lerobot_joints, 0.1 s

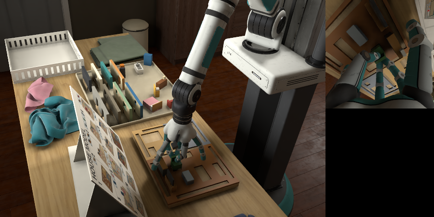R joints -27 39 108 1 25 117, 534 245 65, 10 6 -99, -2 -100 -6, 6, tips 0 -11 146, 90 -29 145, 7 9 147, -7 9 147, -89 -29 145. Torso joints 683. Base. Camera 920 954 867, -34 -73 -60, -92 40 3
{"j1.pos": -27.0, "j2.pos": 39.5, "j3.pos": 108.5, "j4.pos": 1.1, "j5.pos": 25.3, "j6.pos": 117.1, "grip.pos": 4, "thumb_x.pos": 0.0, "thumb_y.pos": -10.8, "thumb_z.pos": 146.2, "index_x.pos": 89.7, "index_y.pos": -29.0, "index_z.pos": 144.7, "middle_x.pos": 6.6, "middle_y.pos": 8.6, "middle_z.pos": 146.6, "ring_x.pos": -6.6, "ring_y.pos": 8.6, "ring_z.pos": 146.8, "little_x.pos": -88.9, "little_y.pos": -28.7, "little_z.pos": 144.8, "t1.pos": 682.9, "forward.pos": 0.0, "left.pos": 0.0, "turn_left.pos": 0.0}

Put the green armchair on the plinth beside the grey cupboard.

{"j1.pos": -27.0, "j2.pos": 39.8, "j3.pos": 108.2, "j4.pos": 1.1, "j5.pos": 25.2, "j6.pos": 117.2, "grip.pos": 0, "thumb_x.pos": 0.0, "thumb_y.pos": -1.4, "thumb_z.pos": 140.9, "index_x.pos": 89.8, "index_y.pos": -28.9, "index_z.pos": 144.6, "middle_x.pos": 1.2, "middle_y.pos": 2.5, "middle_z.pos": 141.4, "ring_x.pos": -0.9, "ring_y.pos": 1.5, "ring_z.pos": 141.7, "little_x.pos": -89.0, "little_y.pos": -28.6, "little_z.pos": 144.8, "t1.pos": 682.9, "forward.pos": 0.0, "left.pos": -0.1, "turn_left.pos": 0.0}
